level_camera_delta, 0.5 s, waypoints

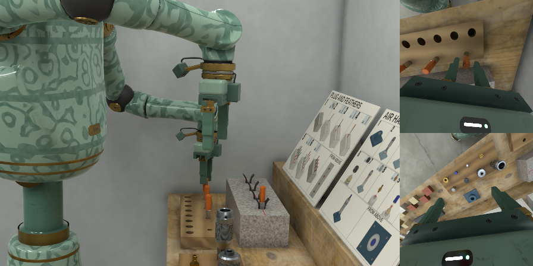R 37 204 1094, 0 100 0, 26 0 97, 110. L 30 444 1689, 0 100 0, 34 0 94, 33. Base. Camera 548, 0 17 98, 100 -3 0

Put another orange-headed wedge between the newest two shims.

R500500500 L500511500500500500500 B500500500
